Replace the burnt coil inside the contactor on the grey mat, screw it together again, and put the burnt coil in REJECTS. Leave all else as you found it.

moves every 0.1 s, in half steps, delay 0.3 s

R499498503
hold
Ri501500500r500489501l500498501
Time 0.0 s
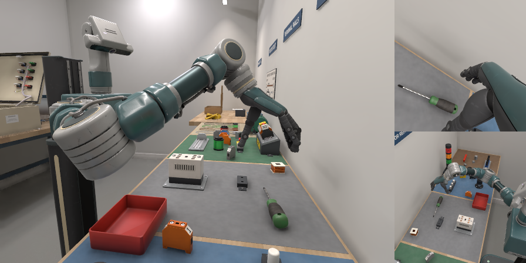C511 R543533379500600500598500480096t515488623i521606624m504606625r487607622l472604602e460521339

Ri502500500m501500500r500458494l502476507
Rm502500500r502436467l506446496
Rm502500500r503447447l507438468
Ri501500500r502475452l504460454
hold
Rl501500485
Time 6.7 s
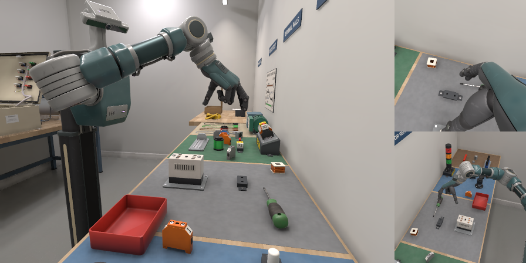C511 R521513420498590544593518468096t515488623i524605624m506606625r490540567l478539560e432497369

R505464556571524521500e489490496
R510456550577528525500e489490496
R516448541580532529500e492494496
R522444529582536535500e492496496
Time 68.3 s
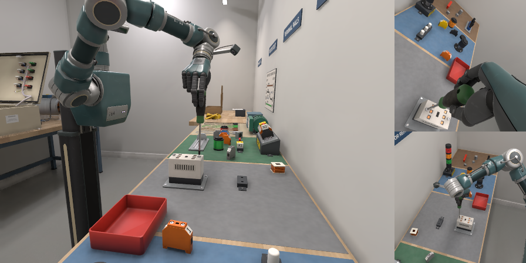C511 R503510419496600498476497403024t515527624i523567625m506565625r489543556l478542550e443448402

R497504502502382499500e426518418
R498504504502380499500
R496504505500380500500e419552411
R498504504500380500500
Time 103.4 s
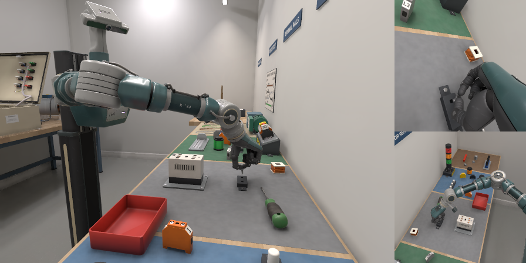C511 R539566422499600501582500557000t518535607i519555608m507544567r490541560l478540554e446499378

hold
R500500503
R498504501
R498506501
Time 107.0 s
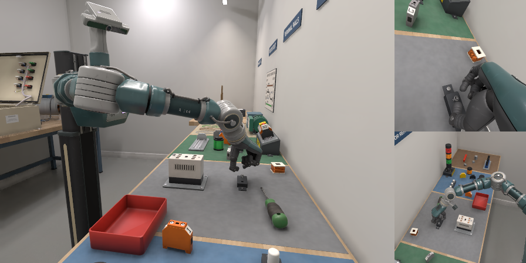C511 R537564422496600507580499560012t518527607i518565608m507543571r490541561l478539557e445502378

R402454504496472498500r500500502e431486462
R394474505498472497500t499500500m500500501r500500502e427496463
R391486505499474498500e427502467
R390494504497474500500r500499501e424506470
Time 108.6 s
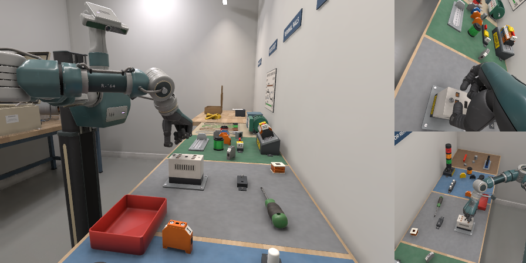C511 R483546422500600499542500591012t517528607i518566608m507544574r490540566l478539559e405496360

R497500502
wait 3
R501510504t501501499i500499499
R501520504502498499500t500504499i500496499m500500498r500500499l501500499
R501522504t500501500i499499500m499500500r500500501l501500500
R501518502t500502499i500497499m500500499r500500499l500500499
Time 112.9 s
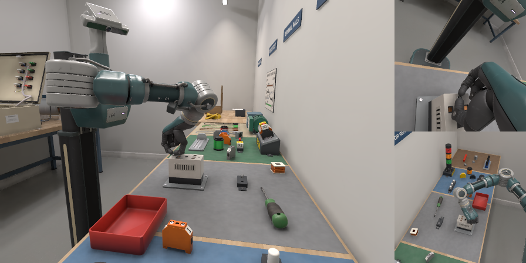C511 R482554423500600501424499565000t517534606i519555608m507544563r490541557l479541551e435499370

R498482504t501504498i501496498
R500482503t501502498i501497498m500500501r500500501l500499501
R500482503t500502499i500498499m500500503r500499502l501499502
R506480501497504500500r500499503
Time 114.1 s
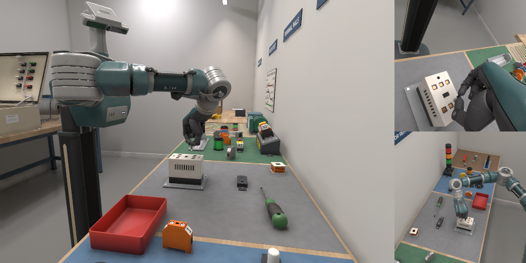C511 R500545420499600500462499593000t517534606i519555608m507544567r490541560l479540554e437495372

R592532485499588498500i501495497m500500497r500501498l500501498e509506506
R583546487499586498500m500500498r499501498e509506506
R568558491498582497500
R555562493498574497500m500501499
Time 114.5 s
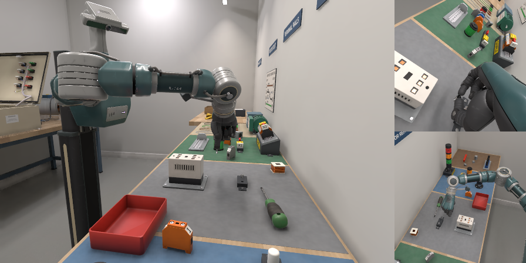C511 R520547417499600501523500597000t518534606i519555608m507545565r490542558l478541553e439495373

R540556497498560497500
R529544498500544497500
R520530500500528497500e512496509
R513524500499514498500i500496498e512502509
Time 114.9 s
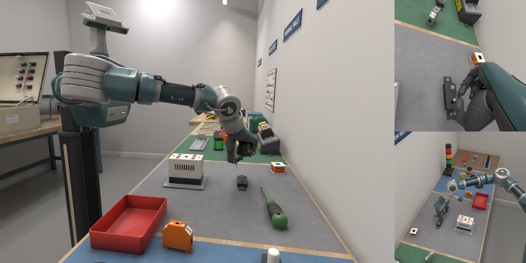C511 R534559414499600500571500571001t518534606i519555608m507545563r489543556l478542551e441496375

R508512501t500503499i500497499e510506507
Rt500502499i500498499m500499502r500499501l501499501
Rm500499503r500499502l501499502
Rm500499504r500499503
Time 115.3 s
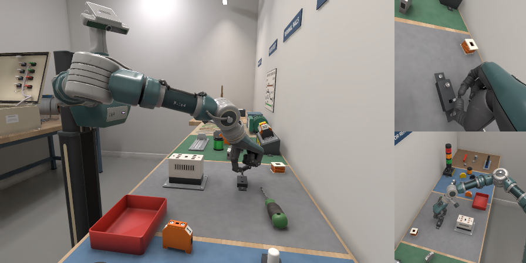C511 R538565414500600500582500557001t518535606i519555608m507545563r489543556l478542551e443495376

Rl501500502
hold
hold
R498504504504500499500
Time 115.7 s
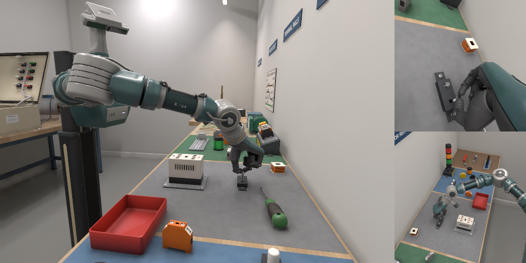C511 R538566413500600500582500557000t517534606i519555608m507544566r490542559l478541553e443496376

R497508502508500497500
R498512501509500496500
R498510501508500497500
R498508501
R498504501
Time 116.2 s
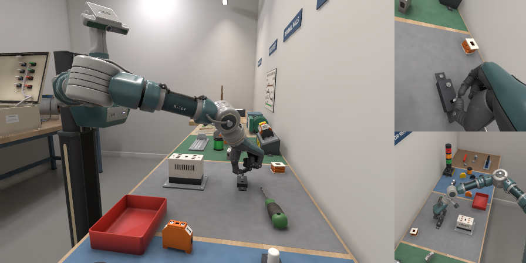C511 R538567414501600503582497557000t517534606i519555608m507544567r490542560l479541554e443498376

R500504503
R500504503
R498506504
R497506502
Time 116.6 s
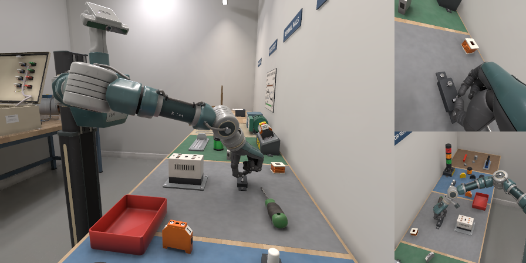C511 R538568414502600507582494557000t517534606i519555608m507544567r490542560l479541554e442500375

R497508502
R498508501
R498506501
R498504501
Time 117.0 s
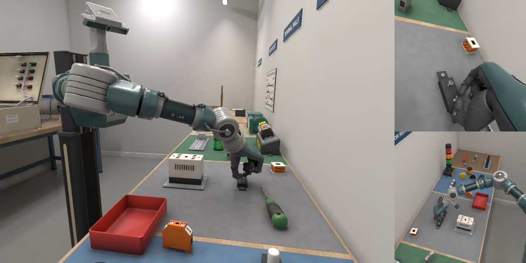C511 R538570414503600506582494557000t517534606i519555608m507544567r490542560l479541554e442501375

hold
hold
Rt500501499i500499499
R498498504t500501500i500499500
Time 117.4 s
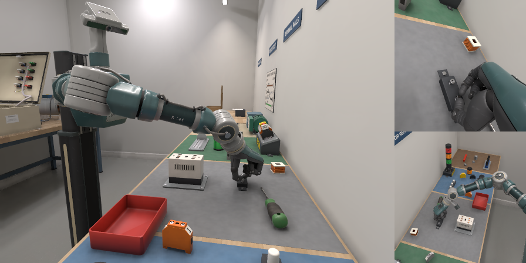C511 R538571414503600506582494557000t517535606i519555608m507544567r490542560l479541554e442502375

Rt500499500i500501500
R500494503t500498500i500502500
R497486502t500497500i500503500
R492470503499498498500t500493502i499508500m500500502r500500502l500500502
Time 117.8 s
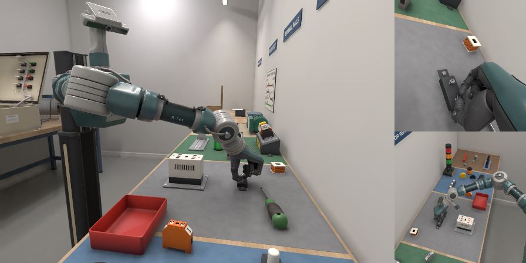C511 R538571414502600506582494557000t517535606i519555608m507544567r490542560l479541554e442502375

R476446505499484498500t499490501i498513500m500499505e484478489
R459424509498468501500t499486502i498516500m499499505
R444412512497458502500t498485505i498518504m499500504r500500502l500500502
R431414515496452501500t497485512i498518512m500500503r500500502
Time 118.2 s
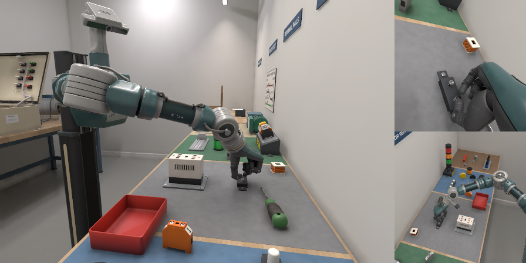C511 R538569414503600506582494557005t517531606i518559608m507544568r490542560l479541554e441501375

R418426517496450501500t499484515i499518517m500500502r500500502e459478479
R405442520496452501500t501483511i499515512r500500502l500500501e455484477
R396466521496452501500t501491505e452490476
R393482521497454502500t501496502r500499501e453498478
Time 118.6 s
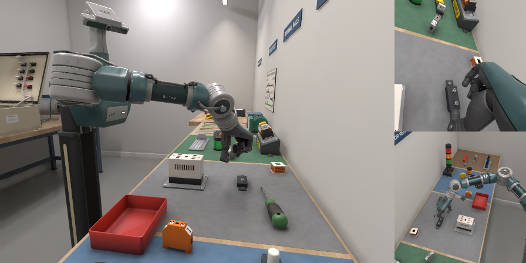C511 R527553415501600504564496577033t516514613i516580613m506544573r490542563l478541557e436495371

R405492517497460502500t501499501r500499501l501499501e458502481
R422496517498466501500e466504485
R441498512498478501500t499499500r500499501
R456498511498488501500l500499501
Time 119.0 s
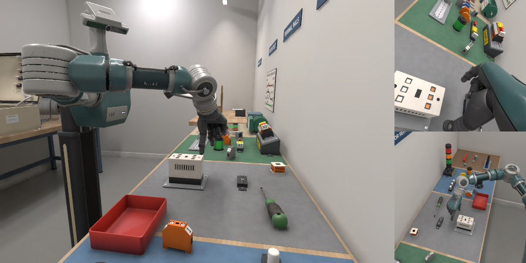C511 R507544419500600501535499594055t516499624i515595625m506543574r490542565l478540558e425492366

R475500507500494500500
hold
hold
Rl501500500
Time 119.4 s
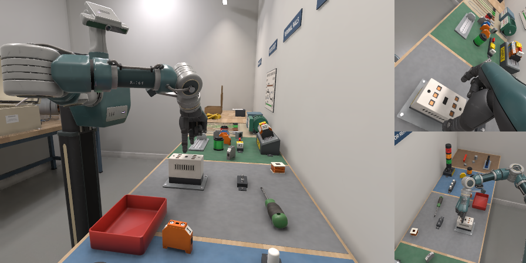C511 R494544421500600500518500598056t516499625i515596625m506543574r490540566l479539559e419493364

hold
Rt500499500i501501500m500500504
Rt500495499i504505500m499502520
Rt500492499i506508500m499522542
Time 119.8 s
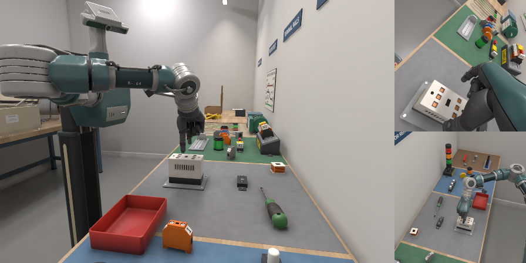C511 R493544421500600500517500599056t515499625i515596625m506543574r490540566l479539560e418493363

Rt500491498i506509499m500555545
Rt500493499i506505499m501554530
Rm501541510
Rm501519500
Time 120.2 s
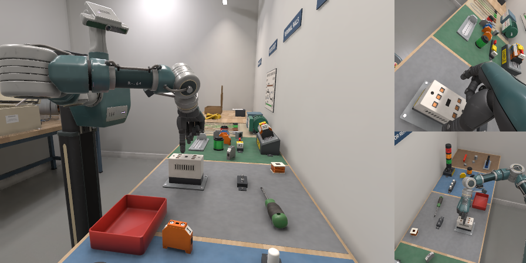C511 R493544421500600500517500599069t515493624i519603625m505552606r490540566l479539560e418493363

hold
hold
R500516503498500501500t500503501i500494501m500497500
R500534503t500508501i500491501m500494500
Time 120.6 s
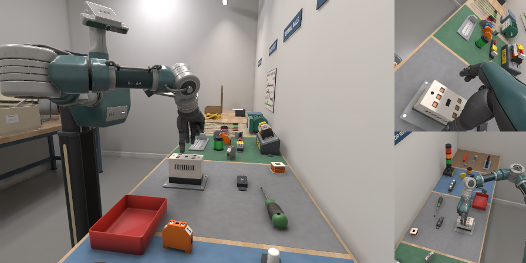C511 R493544421500600500517500599096t515487623i524606624m506604625r490540566l479539560e418493363

R500544503t500510501
R498538504i500495500m500494500
R497532502t500501500i500499500m500499500
R497524502t500505501i500496500m500495500r500500499l500500499
